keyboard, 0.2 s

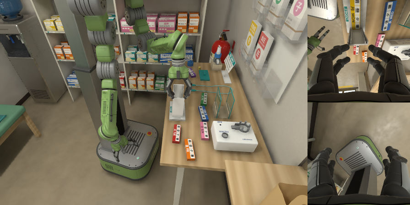R -192 948 643, 24 96 16, -80 29 -52, 126, tips 18 -74 147, 18 74 147, -18 74 147, -18 -74 147. L 109 563 700, 6 97 -22, 99 -9 -13, 45, tips 18 31 147, 18 -30 147, -18 -30 146, -18 30 147. Base. Camera 1508, -2 66 75, 100 3 0

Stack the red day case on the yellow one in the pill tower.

L> a5 s47 k11 l5
